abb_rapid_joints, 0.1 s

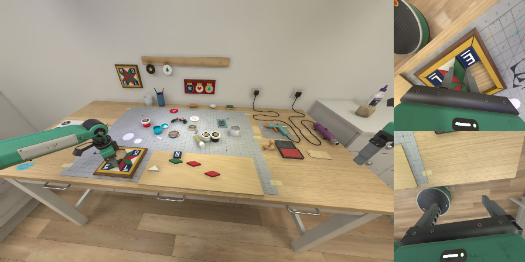R joints 100 90 -75 113 -80 113 -155, 408 -525 263, 0 0 -100, 0 -100 0, 110. L joints 91 68 -103 101 -91 79 -16, 553 430 36, -1 0 -100, 76 65 -1, 29. Torso joints 622. Base. Camera 140 3 563, 79 3 -61, 3 -100 0
T_ROB_R: MoveAbsJ [100.0,89.9,-75.4,113.0,-80.1,112.7,-155.0], vmax, fine, tool0;
T_ROB_R: g_MoveTo 110.0;
T_ROB_L: MoveAbsJ [91.4,68.0,-102.8,101.3,-91.5,79.0,-15.8], vmax, fine, tool0;
T_ROB_L: g_MoveTo 28.6;
Set_torso [621.8];
Set_base [0.0,0.0,0.0];

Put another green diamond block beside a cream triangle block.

T_ROB_L: MoveAbsJ [91.2,68.0,-102.8,101.3,-91.6,78.7,-15.9], vmax, fine, tool0;
T_ROB_L: g_MoveTo 23.9;
Set_base [-0.1,0.1,0.0];
